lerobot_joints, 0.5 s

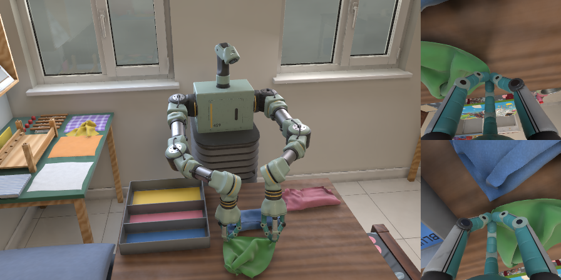R joints 78 8 -73 51 -147 115 150, 635 -83 25, 0 0 -100, 85 53 0, 2, tips 0 -5 147, 8 5 146, -8 8 147. L joints 87 9 -91 53 -129 89 128, 702 75 61, 29 0 -96, -31 95 -9, 1, tips 0 5 148, 8 -6 148, -7 -7 148. Torso joints 238. Base. Camera 1637 -266 973, -88 11 -47, 13 99 -2
{"right_j1.pos": 78.1, "right_j2.pos": 8.3, "right_j3.pos": -73.4, "right_j4.pos": 51.1, "right_j5.pos": -146.7, "right_j6.pos": 114.7, "right_j7.pos": 150.3, "right_grip.pos": 1, "right_thumb_x.pos": 0.0, "right_thumb_y.pos": -5.4, "right_thumb_z.pos": 147.1, "right_index_x.pos": 8.2, "right_index_y.pos": 5.3, "right_index_z.pos": 146.0, "right_middle_x.pos": -8.3, "right_middle_y.pos": 7.6, "right_middle_z.pos": 147.2, "left_j1.pos": 87.4, "left_j2.pos": 9.2, "left_j3.pos": -91.4, "left_j4.pos": 52.7, "left_j5.pos": -129.4, "left_j6.pos": 88.8, "left_j7.pos": 128.2, "left_grip.pos": 1, "left_thumb_x.pos": 0.0, "left_thumb_y.pos": 5.3, "left_thumb_z.pos": 147.9, "left_index_x.pos": 8.2, "left_index_y.pos": -6.3, "left_index_z.pos": 147.6, "left_middle_x.pos": -7.3, "left_middle_y.pos": -7.0, "left_middle_z.pos": 147.6, "t1.pos": 237.8, "forward.pos": 0.0, "left.pos": 0.0, "turn_left.pos": 0.0}

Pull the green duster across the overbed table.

{"right_j1.pos": 82.1, "right_j2.pos": 8.5, "right_j3.pos": -74.7, "right_j4.pos": 50.5, "right_j5.pos": -144.9, "right_j6.pos": 117.7, "right_j7.pos": 145.7, "right_grip.pos": 21, "right_thumb_x.pos": 0.0, "right_thumb_y.pos": 20.4, "right_thumb_z.pos": 129.6, "right_index_x.pos": -21.1, "right_index_y.pos": -12.0, "right_index_z.pos": 121.8, "right_middle_x.pos": 21.6, "right_middle_y.pos": -12.4, "right_middle_z.pos": 121.4, "left_j1.pos": 88.6, "left_j2.pos": 10.6, "left_j3.pos": -90.9, "left_j4.pos": 55.3, "left_j5.pos": -129.7, "left_j6.pos": 90.5, "left_j7.pos": 132.2, "left_grip.pos": 3, "left_thumb_x.pos": 0.0, "left_thumb_y.pos": -10.2, "left_thumb_z.pos": 139.3, "left_index_x.pos": -9.1, "left_index_y.pos": 5.2, "left_index_z.pos": 135.9, "left_middle_x.pos": 9.2, "left_middle_y.pos": 4.9, "left_middle_z.pos": 135.9, "t1.pos": 237.9, "forward.pos": 0.0, "left.pos": 0.1, "turn_left.pos": 0.0}
